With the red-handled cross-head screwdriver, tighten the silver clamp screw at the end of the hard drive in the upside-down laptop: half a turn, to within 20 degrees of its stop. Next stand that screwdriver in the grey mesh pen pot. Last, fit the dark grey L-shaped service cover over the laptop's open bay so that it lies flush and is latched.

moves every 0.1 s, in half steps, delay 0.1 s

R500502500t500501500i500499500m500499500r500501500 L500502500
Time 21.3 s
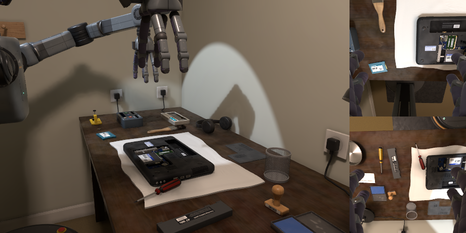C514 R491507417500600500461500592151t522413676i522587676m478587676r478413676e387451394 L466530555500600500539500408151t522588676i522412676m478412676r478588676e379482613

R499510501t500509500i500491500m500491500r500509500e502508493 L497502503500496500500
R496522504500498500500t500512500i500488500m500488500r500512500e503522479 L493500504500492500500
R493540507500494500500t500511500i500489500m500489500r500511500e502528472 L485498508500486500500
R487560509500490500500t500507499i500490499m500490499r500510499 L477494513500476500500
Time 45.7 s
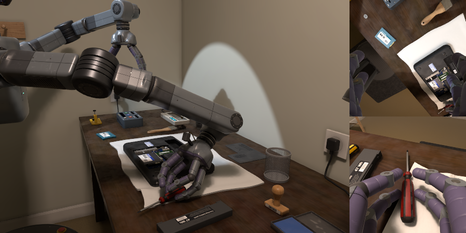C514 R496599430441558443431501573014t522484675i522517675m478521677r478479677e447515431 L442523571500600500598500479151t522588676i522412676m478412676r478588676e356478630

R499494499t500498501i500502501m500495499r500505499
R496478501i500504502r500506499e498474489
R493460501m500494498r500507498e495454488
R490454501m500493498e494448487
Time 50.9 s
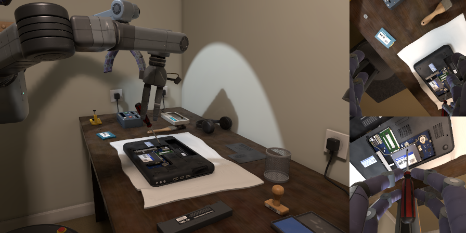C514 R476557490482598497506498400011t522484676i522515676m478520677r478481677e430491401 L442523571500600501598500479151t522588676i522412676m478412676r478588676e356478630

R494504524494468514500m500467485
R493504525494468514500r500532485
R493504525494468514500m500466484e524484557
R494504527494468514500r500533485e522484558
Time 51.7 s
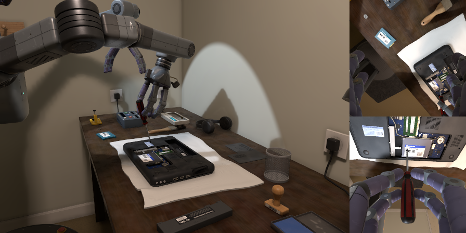C514 R473557501467591475555497416011t522484676i522515676m478519677r478481677e441486425 L442523571500600501598500479151t522588676i522412676m478412676r478588676e356478630

R493504525492468512500m500463482
R494508524492468512500r500536482
R495512521492468512500m500462481
R495522512491468511500r500537482
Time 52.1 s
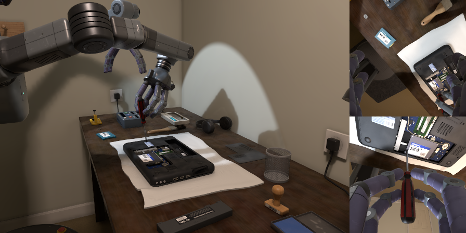C514 R472558506466586462574499432011t522484676i522515676m478519677r478481677e444487437 L442523571500600501598500479151t522588676i522412676m478412676r478588676e356478630

R497526505491472508500m500461480r500537481
R499522501491480505500r500538481
R499516501494488503500
Rm500460479r500539480
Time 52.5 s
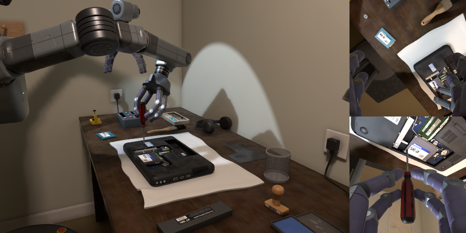C514 R471562507469581450585500447011t522484676i522515676m478519677r478481677e446488446 L442523571500600501598500479151t522588676i522412676m478412676r478588676e356478630

hold
Rr500540479
Rm500459478
R500502500r500541478
R500506500
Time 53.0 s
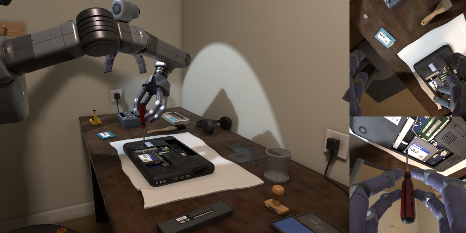C514 R471563507470581449586500448011t522484676i522515676m478519677r478481677e446489447 L442523571500600500598500479151t522588676i522412676m478412676r478588676e356478630

R499510501500498500500
R499516501
R497518503
R499516501499500501500m500459477
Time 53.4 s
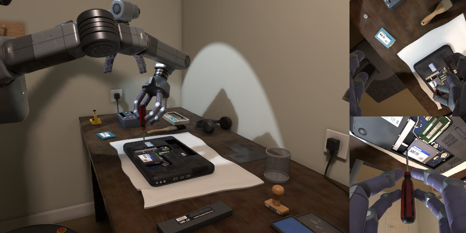C514 R471565507470581449586500449011t522484676i522515676m478519677r478481677e446489447 L442523571500600500598500479151t522588676i522412676m478412676r478588676e356478630

R499512499
R499510499
R500508500
Rm500458477r500541477
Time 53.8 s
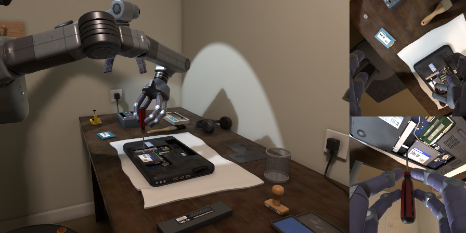C514 R471568507470580449586500449011t522484676i522515676m478519677r478481677e447491447 L442523571500600500598500479151t522588676i522412676m478412676r478588676e356478630

hold
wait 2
R500502500
R500504500
R500506500
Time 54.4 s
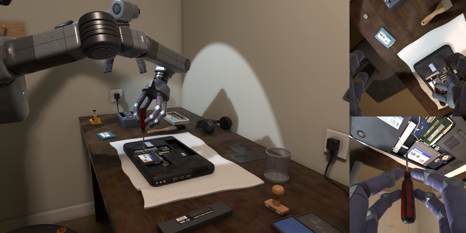C514 R471568507470580449586500449011t522484676i522515676m478519677r478481676e447491448 L442523571500600500598500479151t522588676i522412676m478412676r478588676e356478630

R500508500r500541477
R500508500
hold
hold
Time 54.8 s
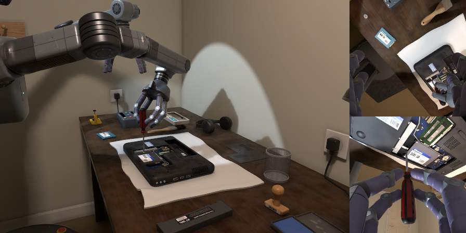C514 R471569507470580449586500449011t522484676i522515676m478519677r478481676e447491448 L441523571500600500598500479151t522588676i522412676m478412676r478588676e356478630

hold
R500504500
R500502500
R501500499r500541478
hold
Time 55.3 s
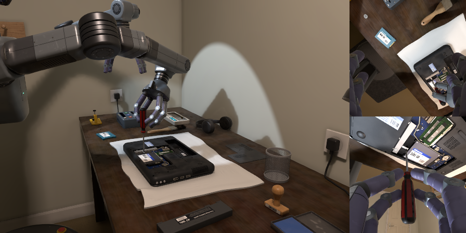C514 R471568507470580448586500449011t522484676i522515676m478519677r478481676e447491448 L441523571500600500598500479151t522588676i522412676m478412676r478588676e356478630

hold
hold
R501500499
hold
hold
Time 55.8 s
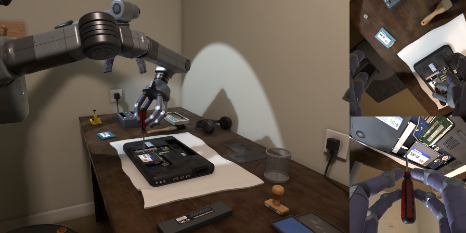C514 R471568507470580449586500449011t522484676i522515676m478519677r478481676e447491448 L442523571500600500598500479151t522588676i522412676m478412676r478588676e356478630

hold
R499504501
R499506501
R500508500
R500510500
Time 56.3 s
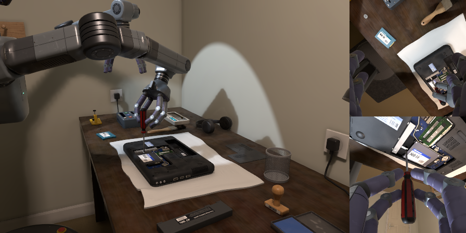C514 R471569507470580449586500449011t522484676i522515676m478519677r478481676e447491448 L442523571500600500598500479151t522588676i522412676m478412676r478588676e356478630

R499510499
hold
hold
hold
R501510499501506499500
